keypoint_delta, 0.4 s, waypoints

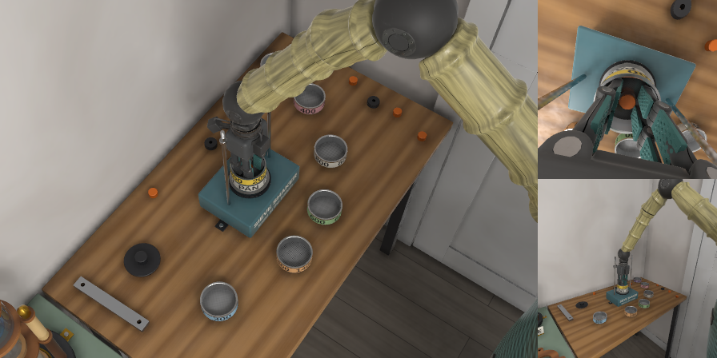R -43 1336 842, 0 100 0, 58 -1 82, 24. Camera 1458, 0 86 52, 100 0 0

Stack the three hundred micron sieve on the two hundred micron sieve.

R500486500
